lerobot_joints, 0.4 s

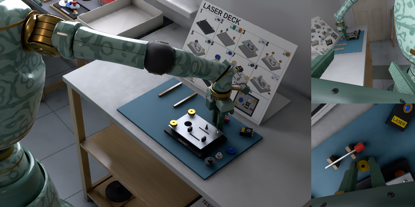R joints 45 88 -75 63 127 -65 -145, 297 -703 24, 0 0 -100, -75 -66 0, 23. L joints 48 36 -42 104 -82 89 -116, 392 42 256, -40 -89 -22, -80 45 -39, 110. Torso joints 297. Base. Camera -965 -903 1195, 72 24 -65, 32 -95 0
{"right_j1.pos": 45.1, "right_j2.pos": 88.1, "right_j3.pos": -75.0, "right_j4.pos": 62.5, "right_j5.pos": 126.7, "right_j6.pos": -64.8, "right_j7.pos": -145.3, "right_grip.pos": 21, "left_j1.pos": 48.4, "left_j2.pos": 35.9, "left_j3.pos": -42.1, "left_j4.pos": 104.3, "left_j5.pos": -81.9, "left_j6.pos": 88.9, "left_j7.pos": -116.2, "left_grip.pos": 100, "t1.pos": 296.9, "forward.pos": 0.0, "left.pos": 0.0, "turn_left.pos": 0.0}

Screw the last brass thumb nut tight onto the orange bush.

{"right_j1.pos": 44.2, "right_j2.pos": 98.2, "right_j3.pos": -76.3, "right_j4.pos": 70.9, "right_j5.pos": 130.6, "right_j6.pos": -64.2, "right_j7.pos": -150.5, "right_grip.pos": 0, "left_j1.pos": 48.4, "left_j2.pos": 35.9, "left_j3.pos": -42.1, "left_j4.pos": 104.3, "left_j5.pos": -81.9, "left_j6.pos": 88.9, "left_j7.pos": -116.2, "left_grip.pos": 100, "t1.pos": 296.9, "forward.pos": 0.0, "left.pos": 0.0, "turn_left.pos": 0.0}
